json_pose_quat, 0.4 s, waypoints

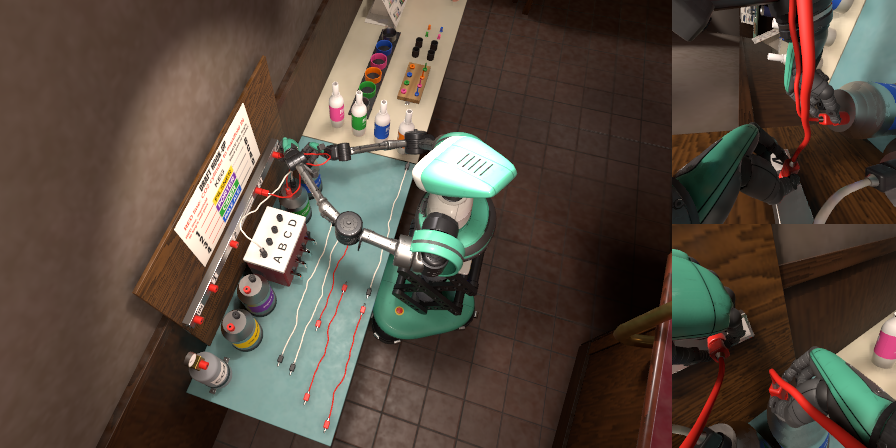R 649 -148 253, 57 46 -68, 64 -77 1, 8, tips 19 30 124, 17 62 125, 6 45 63, -10 43 56, -22 42 51. L 710 -100 337, 68 0 -73, -1 100 0, 9, tips 19 -28 124, 16 -60 125, 6 -45 63, -10 -43 56, -22 -42 51. Base. Camera 100 830 1857, 18 -41 -89, -95 -32 -4
{"right": {"position": [0.649, -0.148, 0.253], "rotation": [0.131, -0.860, -0.316, -0.378], "gripper": 0.008, "thumb": [0.019, 0.030, 0.124], "index": [0.017, 0.062, 0.125], "middle": [0.006, 0.045, 0.063], "ring": [-0.010, 0.043, 0.056], "little": [-0.022, 0.042, 0.051]}, "left": {"position": [0.710, -0.100, 0.337], "rotation": [0.364, -0.004, 0.931, 0.001], "gripper": 0.009, "thumb": [0.019, -0.028, 0.124], "index": [0.016, -0.060, 0.125], "middle": [0.006, -0.045, 0.063], "ring": [-0.010, -0.043, 0.056], "little": [-0.022, -0.042, 0.051]}, "base": [0.000, 0.000, 0.000]}

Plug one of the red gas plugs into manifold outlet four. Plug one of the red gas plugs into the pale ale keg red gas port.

{"right": {"position": [0.641, -0.155, 0.253], "rotation": [0.134, -0.864, -0.315, -0.370], "gripper": 0.018, "thumb": [0.018, 0.021, 0.124], "index": [0.016, 0.072, 0.125], "middle": [0.006, 0.044, 0.067], "ring": [-0.010, 0.043, 0.058], "little": [-0.022, 0.041, 0.052]}, "left": {"position": [0.707, -0.099, 0.351], "rotation": [0.366, -0.006, 0.931, 0.003], "gripper": 0.019, "thumb": [0.018, -0.020, 0.124], "index": [0.016, -0.071, 0.125], "middle": [0.006, -0.046, 0.066], "ring": [-0.010, -0.043, 0.058], "little": [-0.022, -0.041, 0.054]}, "base": [-0.001, 0.000, 0.000]}
